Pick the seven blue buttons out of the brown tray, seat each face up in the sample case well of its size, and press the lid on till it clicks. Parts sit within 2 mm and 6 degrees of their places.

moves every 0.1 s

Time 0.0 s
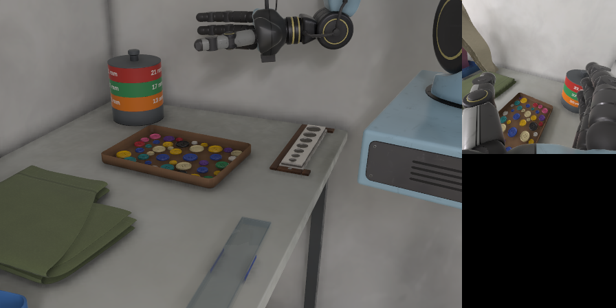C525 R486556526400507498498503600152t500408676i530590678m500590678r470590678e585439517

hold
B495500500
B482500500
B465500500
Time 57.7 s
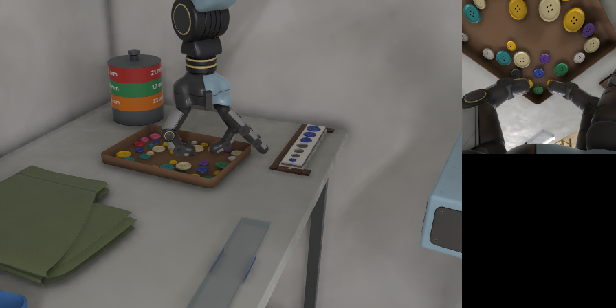C525 R486610487500600500596500528028t500473658i530624658m500525660r470623658e539453430

R500525502i500501499m500499500r500502498
R500526501i500501499m500498500r500500499
R500517500i500505496m500500501r500501499
R500509500
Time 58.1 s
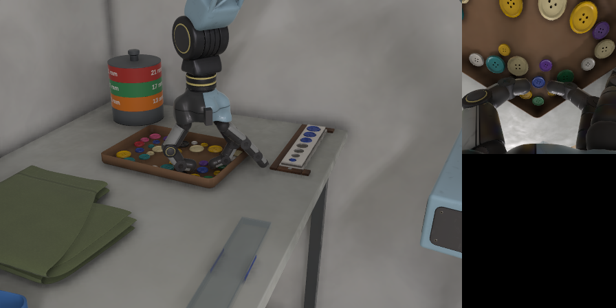C525 R486619487501600500596499528026t500474658i530624658m500523660r470624657e534457433

R500506500i500502498
hold
Rt500499501m500501500
hold
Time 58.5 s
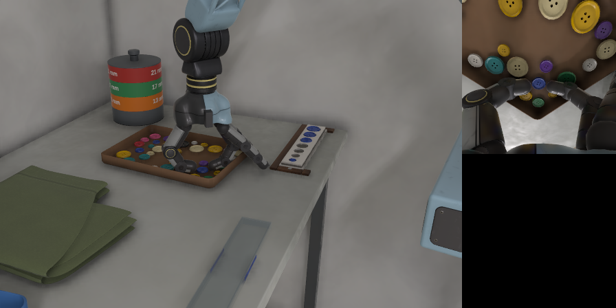C525 R486620487500600500596500528025t500475657i530625657m500523660r470625656e533457433

hold
Rt500498502
Rt500502501m500497500
R501501501t500504501m500496501
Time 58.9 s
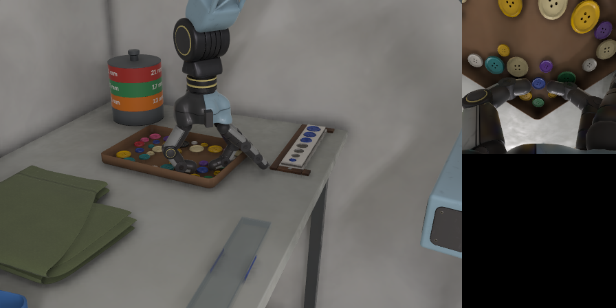C525 R486620487500600500596500528023t500476657i530624657m500522660r470625656e534457434

Rm500496501
Rt500504500m500495500
Rt500503500m500495500
Rt500500499i500499501m500498499r500498502
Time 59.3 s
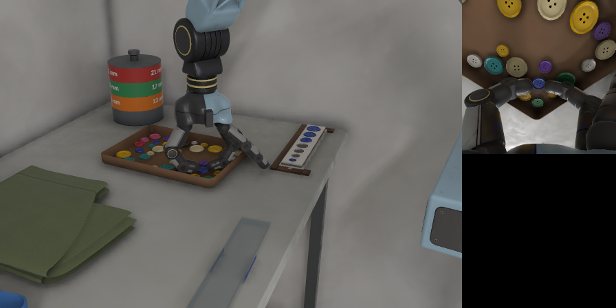C525 R487620487500600500596500528017t500478658i530624657m500518661r470625656e534457434

Ri500496504r500495504
Ri500495504r500494505
R500497500r500494505
R500493500i500497502r500496504
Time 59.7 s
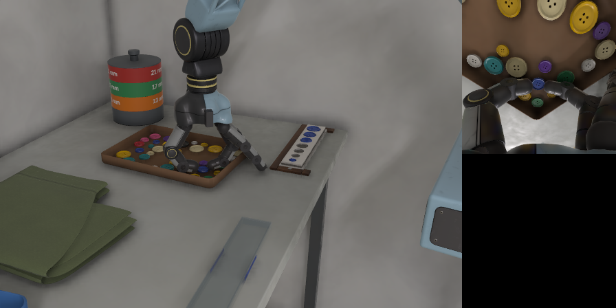C525 R487619487500600500596500528017t500478657i530619661m500518660r470619662e534457433

R500486500i500496503r500497503
R501482500
R505476500500501501500r500502499
R512473500501501502500
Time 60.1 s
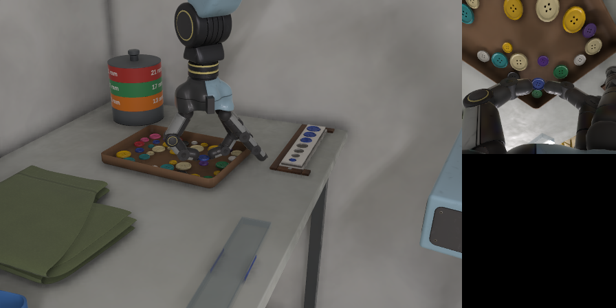C525 R488611487499600500596501527017t500478657i530616664m500518660r470618663e538454431

R523472500503502507500
R532476499506503512500
R542479501507504514500
R548482501508505513500
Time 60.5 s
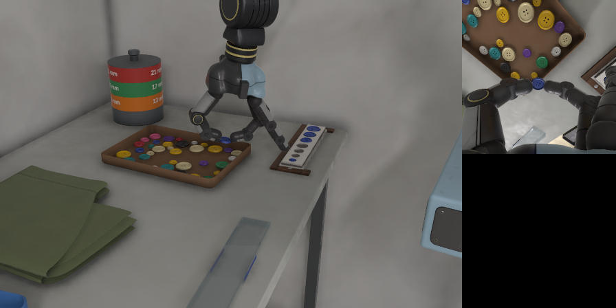C525 R498602487486599507596512524017t500478657i530616664m500518660r470618663e557441431

R552485503505506508500
R554487505502507503500t500501500m500498500
R553491510499507497500
R551496515496508494500t500501500
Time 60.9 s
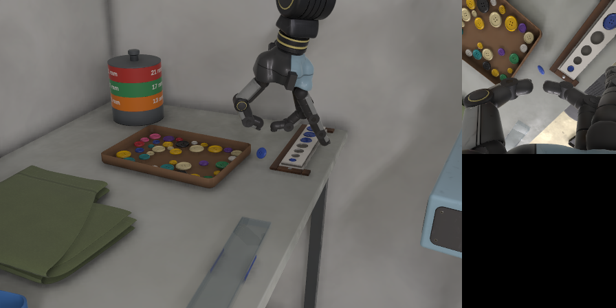C525 R519597490480597513597518516015t500478657i530616664m500517660r470618663e577432432

R547501523496509493500t500501501i500509493r500507494
R531503520497507495500t500504501m500496501
Rt500505500
R501501501t500505500m500495500
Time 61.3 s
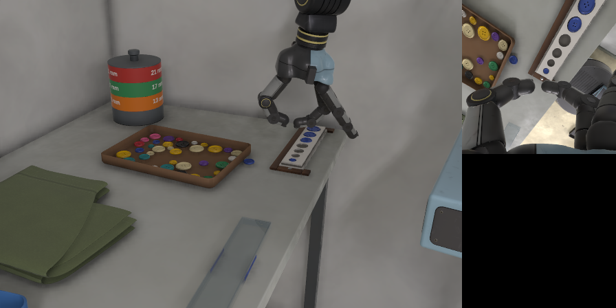C525 R533597496487599510599512507008t500482658i530624657m500513661r470624657e578432434

R500500500500500500500t500505500m500494500
Rt500504500m500494500
R500500500500499500500t500499500m500504500
R495500500500494498500t500494500m500509500
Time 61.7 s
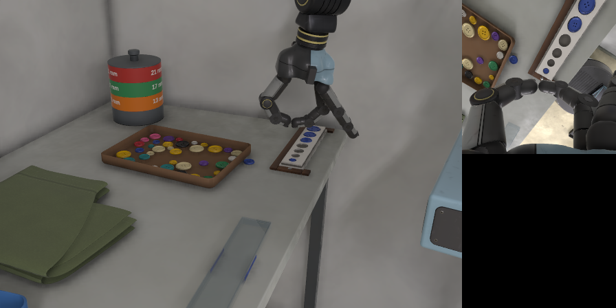C525 R533597496487599510599512508003t500485658i530625657m500511660r470625657e578432434

R490500501501487497500t500491500m500513500
R487500503501483496500t500489501m500512500
R488501502501482496500t500492500
R488502502501482496500
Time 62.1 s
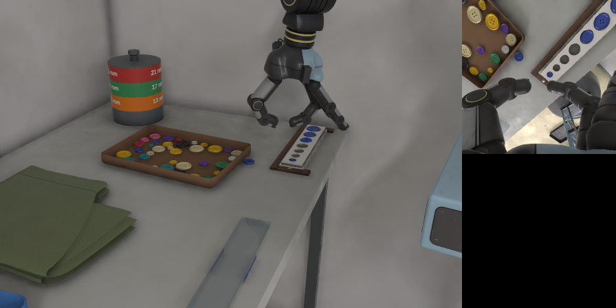C525 R528597496490599509596508528025t500475658i530625657m500523660r470625657e574433435

R488502502501481496500
R487502502500481496500t500499500
R487503503500482496500
R487503502500482496500
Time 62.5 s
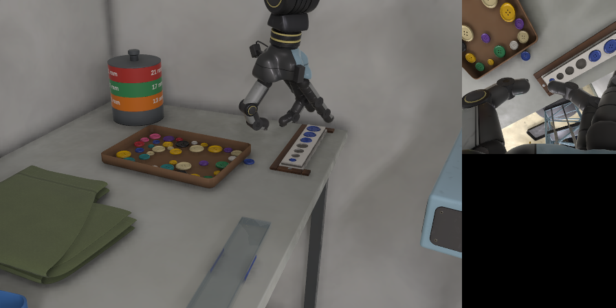C525 R523598497494600507584502555029t500473658i530625657m500525660r470625657e570435437

R487504502500482496500
R487505502500482497500
R488505503500482497500
R488506502499482497500
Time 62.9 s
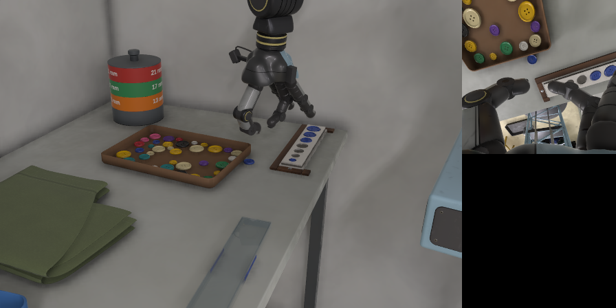C525 R518600498497600505567498574029t500473658i530625657m500525660r470625657e565438439

R487508502499482497500
R487512502499482497500
R488514502499482497500
R490518502499486498500
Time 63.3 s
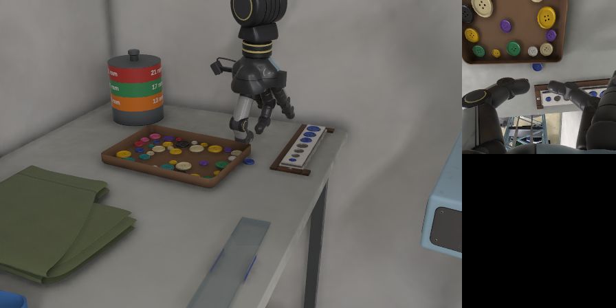C525 R513605499500600503549497587029t500473658i530625657m500525660r470625657e559442443

R493520502499490498500
R497514500
R499506500
hold
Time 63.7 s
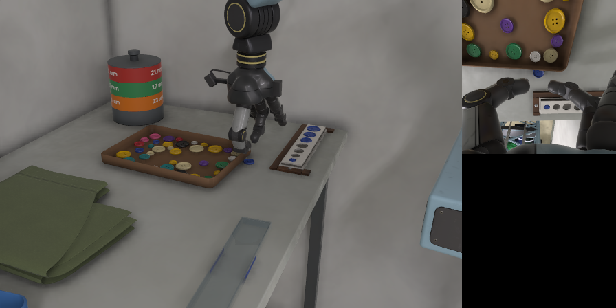C525 R512610499502600502541498591029t500473658i530625657m500525660r470625657e554445446

R500500500
hold
hold
R500514501
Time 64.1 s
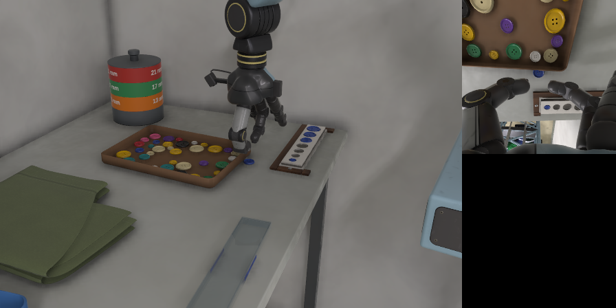C525 R512610499501600502541498591029t500473658i530625657m500525660r470625657e554445446

R500526502
R500528502
R500517501
R500509499
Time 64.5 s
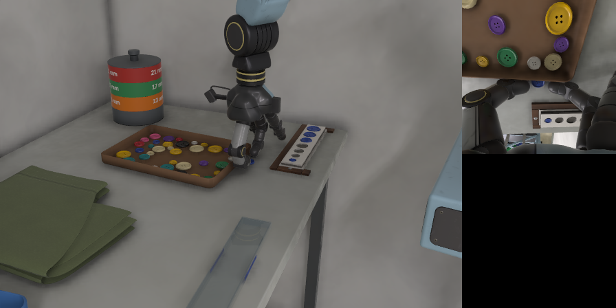C525 R512619499502600502541498591029t500473658i530625657m500525660r470625657e548450451

R500506500
hold
R501501501
hold
hold
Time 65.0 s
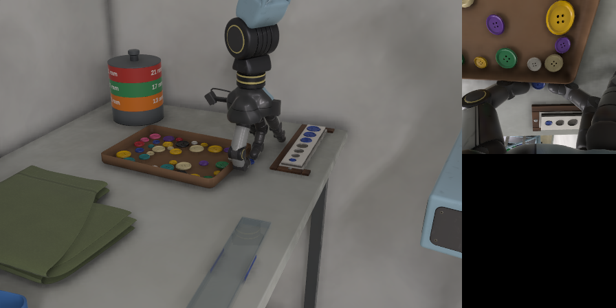C525 R512621499501600502541498591029t500473657i530625657m500525660r470625657e547450452

Rt500504501m500496500
Rt500505501m500495500
R500500500m500495500
Rt500503500m500495499
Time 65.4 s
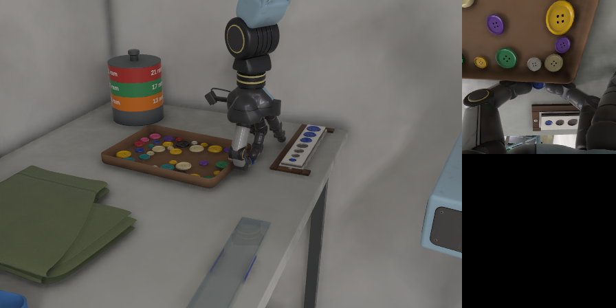C525 R512621499501600502541498591020t500477658i530625657m500520660r470625657e547450452

Rt500503500m500495500
Rt500503500m500495500
Rt500499500m500499500
Rt500499499i500498502m500499498r500498502
R500497500i500497503r500496503
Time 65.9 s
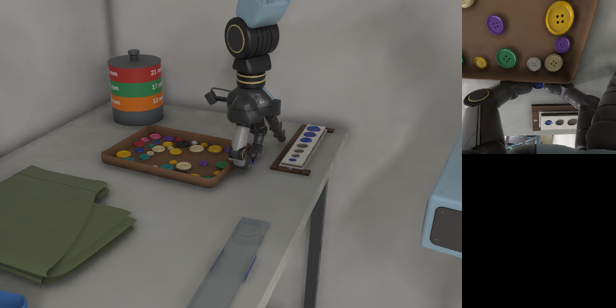C525 R512620499501600502541498591017t500477658i530624657m500518660r470625657e547450451

R500493500t500501499i500496503m500497499r500496504
R501486500t500502500i500497503m500498500
R501482500501499501500i500498502r500496503
R504477501502495502500i500496503r500497502
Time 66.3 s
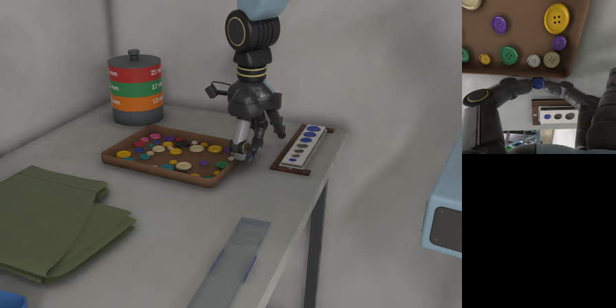C525 R512617499501600502541498591017t500477658i530621661m500517660r470621661e550448449

R508475502503491504500i500498501r500497502
R512478504505488506500r500498502
R514484506506487508500
R514489506508485508500
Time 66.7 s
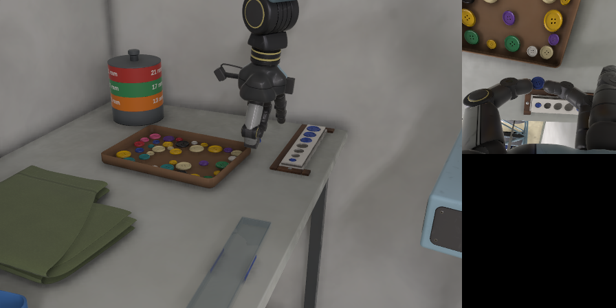C525 R515607501492599508526494596017t500477658i530613666m500518660r470617664e563440448

R515491507508485507500i500506495m500497499r500501499
R516493506508484505500r500503498
R517495507508483503500
R517496508507482501500
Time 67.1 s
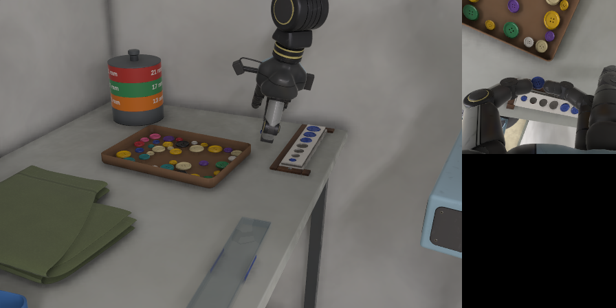C525 R521604504482597516505484599017t500477658i530614666m500517660r470619662e575436450

R517497509506482498500
R517498509505482496500
R516499509504482495500
R517500509504482495500
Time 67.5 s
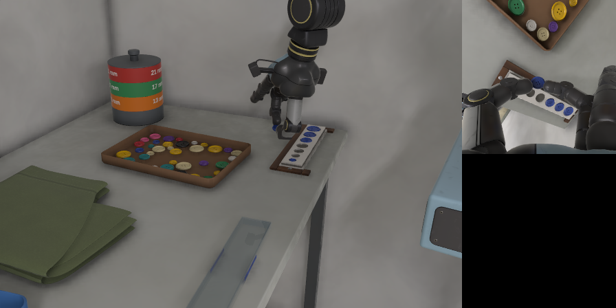C525 R528603507481596518479478595017t500477658i530615666m500517660r470617663e581435453

R517502509503482495500
R517503508502483493500
R516503509500483492500
R514504509497483490500
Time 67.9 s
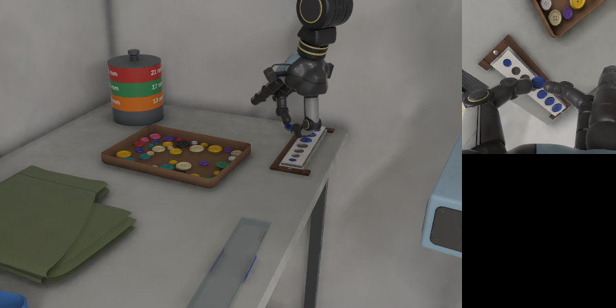C525 R534604510484597517457477587017t500477658i530615666m500517660r470617663e583435457

R514506509495484490500
R513508509493485490500
R513511508493485491500
R510515507494487493500
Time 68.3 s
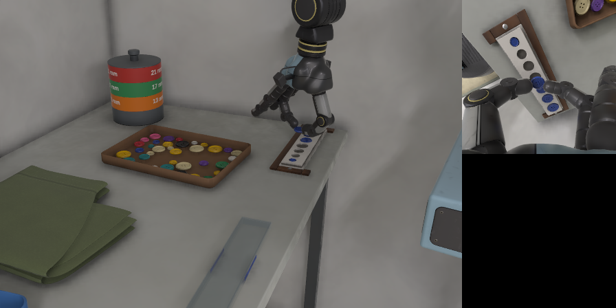C525 R540607514495600506434492574017t500477658i530615665m500517660r470617663e583438465

R507518506496490496500
R505513502498495498500
hold
hold
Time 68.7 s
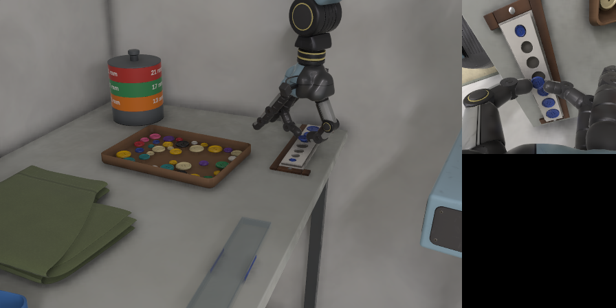C525 R542612515498600501427498568017t500477658i530615665m500517660r470617663e581441471

hold
hold
R499505501
R498510502
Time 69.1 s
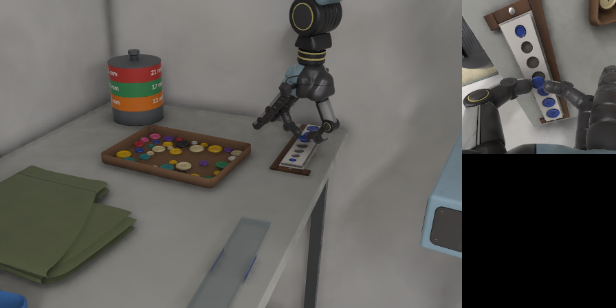C525 R542613515498600502427497568017t500477658i530615665m500517660r470617663e580441471

R498512502
R499509501
R500505500
R500503500
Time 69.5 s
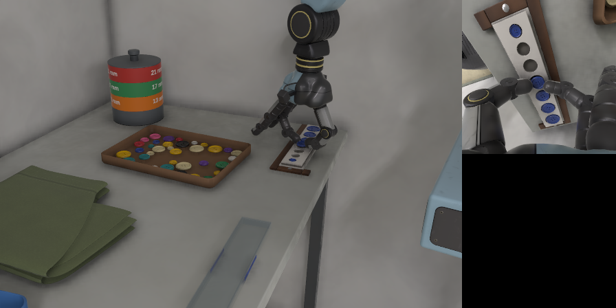C525 R542616515498600502427497568017t500477658i530615665m500517660r470617663e578443474

hold
R500502500
hold
hold
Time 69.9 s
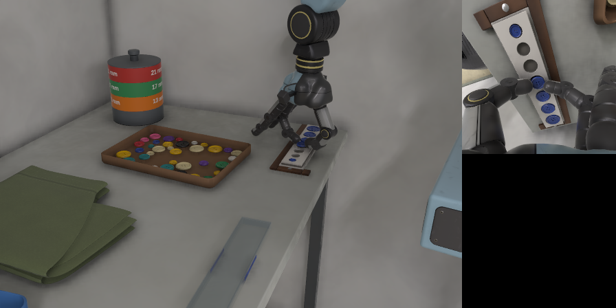C525 R542617515498600502427498568017t500478658i530615665m500518660r470617663e578443474

R500500500t500501500i500503498m500499499r500501499
R500499500t500500501i500501500m500499500r500501500
R500498500t500499500m500501500
R500496500r500501499
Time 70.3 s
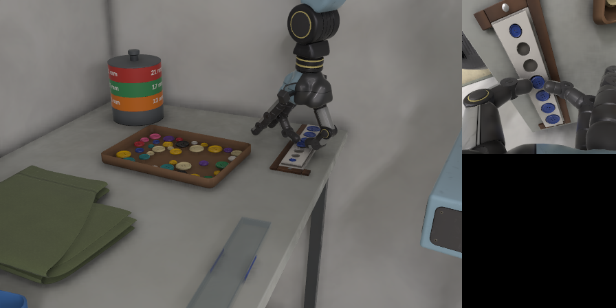C525 R542616515498600502427497568017t500477658i530615665m500518661r470617664e578443474

R500493500t500498500m500502500
R500489499t500496500i500504497m500505500r500503498
R495479496501500501500t500493500i500507494m500508500r500505496
R489470493503500503500t500490501i500506495m500510500r500505496
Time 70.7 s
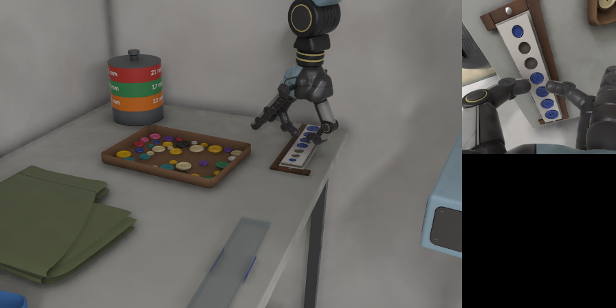C525 R541612515497600502427497568025t500474658i530617664m500522661r470620661e581440470

R478467489507501507500t500489501i500505495m500511499r500504497
R469471486511501511500t500488505i500505496m500511503
R461478486513501514500t500488511i500505496m500512509r500502498
R457483488513501516500t500488515i500508493m500508511
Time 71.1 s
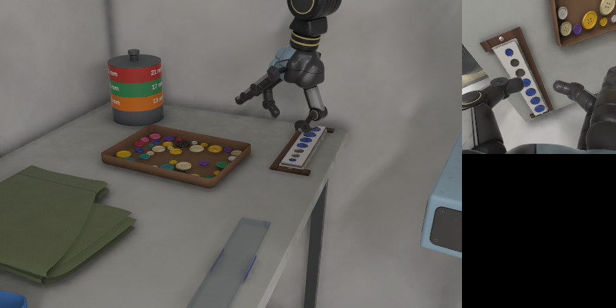C525 R530600511485598516430478568053t500460663i530620661m500536664r470624658e585434456

R453488492512501518500t500489513i500505496m500511514
R449491496510501518500t500494507m500506509
R444494501508500516500t500497503m500504505
R441496504505500513500t500501501
